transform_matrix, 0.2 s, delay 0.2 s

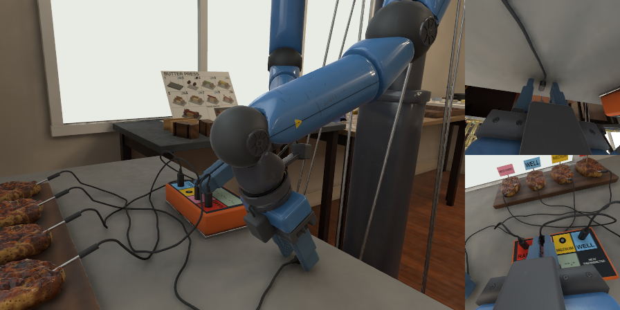R 464 -32 910, 85 -8 -52, -10 -100 0, 11. L 428 181 858, -51 3 -86, -5 -100 0, 36. Base. Camera 797 496 1132, -58 -77 -25, -80 60 2
right matrix: 0.519 -0.096 0.849 0.464 -0.048 -0.995 -0.084 -0.032 0.854 0.003 -0.521 0.910; gripper: 0.011
left matrix: 0.858 -0.055 -0.510 0.428 -0.047 -0.999 0.028 0.181 -0.511 0.000 -0.860 0.858; gripper: 0.036
base: 0.000 0.000 0.000

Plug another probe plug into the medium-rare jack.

right matrix: 0.521 -0.096 0.848 0.464 -0.049 -0.995 -0.082 -0.032 0.852 0.001 -0.523 0.911; gripper: 0.026
left matrix: 0.859 -0.055 -0.509 0.427 -0.047 -0.999 0.029 0.181 -0.510 -0.001 -0.860 0.859; gripper: 0.000
